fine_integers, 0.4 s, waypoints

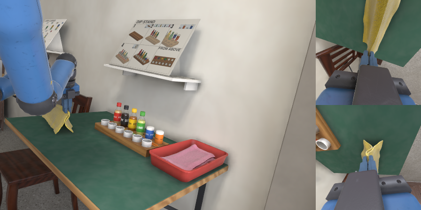R 451 243 113, 19 23 -95, -98 3 -19, 6. L 459 450 114, 29 12 -95, -96 3 -29, 6. Base. Camera -28 -700 384, 75 64 -19, 67 -73 15
45091,24274,11331,-20014,20109,450,600,45864,44986,11354,-19959,20218,-1770,607,0,0,0

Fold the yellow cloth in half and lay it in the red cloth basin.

46491,18362,15431,-19762,18958,-253,0,46673,39175,15328,-19737,19407,-3131,697,-58,10,1
